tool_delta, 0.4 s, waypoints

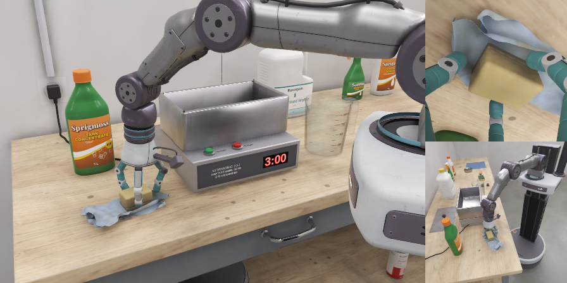R -155 433 728, -7 100 4, -82 -4 -57, 60, tips 0 -36 123, 32 18 123, -32 19 123. Camera 461, 0 40 92, 100 1 0

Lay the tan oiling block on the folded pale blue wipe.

R516499445502503500512t500493500i505503500m495503500
